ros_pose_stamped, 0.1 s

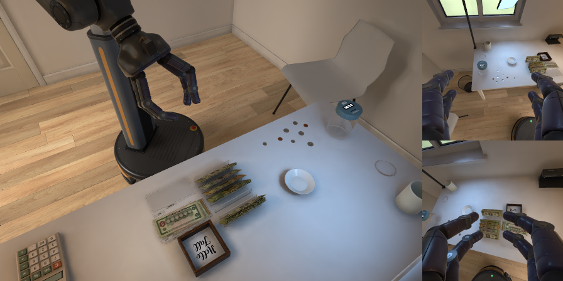R 429 -602 421, 60 -20 -77, -54 -81 -21, 48, tips 22 -36 176, 22 31 176, -22 31 176, -22 -30 176. L 660 71 520, 48 -58 -66, -78 -63 -1, 151, tips 22 88 176, 22 -88 176, -22 -88 176, -22 88 176. Camera 618 -1036 836, -16 64 -75, 97 25 1
right_pose: {position: {x: 0.4292, y: -0.6018, z: 0.4210}, orientation: {x: -0.891, y: 0.307, z: -0.336, w: 0.003}}
right_gripper: {position: 0.0477}
right_thumb: {thumb_x: 0.0221, thumb_y: -0.0363, thumb_z: 0.1761}
right_index: {index_x: 0.0221, index_y: 0.0306, index_z: 0.1761}
right_middle: {middle_x: -0.0221, middle_y: 0.0306, middle_z: 0.1761}
right_ring: {ring_x: -0.0221, ring_y: -0.0304, ring_z: 0.1761}
left_pose: {position: {x: 0.6595, y: 0.0715, z: 0.5205}, orientation: {x: 0.821, y: -0.396, z: 0.374, w: 0.172}}
left_gripper: {position: 0.1513}
left_thumb: {thumb_x: 0.0221, thumb_y: 0.0876, thumb_z: 0.1759}
left_index: {index_x: 0.0221, index_y: -0.0877, index_z: 0.1758}
left_middle: {middle_x: -0.0221, middle_y: -0.0877, middle_z: 0.1758}
left_ring: {ring_x: -0.0221, ring_y: 0.0877, ring_z: 0.1758}

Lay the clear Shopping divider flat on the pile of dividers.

right_pose: {position: {x: 0.4254, y: -0.6034, z: 0.3980}, orientation: {x: -0.866, y: 0.361, z: -0.347, w: 0.013}}
right_gripper: {position: 0.0352}
right_thumb: {thumb_x: 0.0221, thumb_y: -0.0323, thumb_z: 0.1751}
right_index: {index_x: 0.0221, index_y: 0.0216, index_z: 0.1741}
right_middle: {middle_x: -0.0221, middle_y: 0.0216, middle_z: 0.1741}
right_ring: {ring_x: -0.0221, ring_y: -0.0214, ring_z: 0.1741}
left_pose: {position: {x: 0.6595, y: 0.0713, z: 0.5205}, orientation: {x: 0.821, y: -0.396, z: 0.374, w: 0.172}}
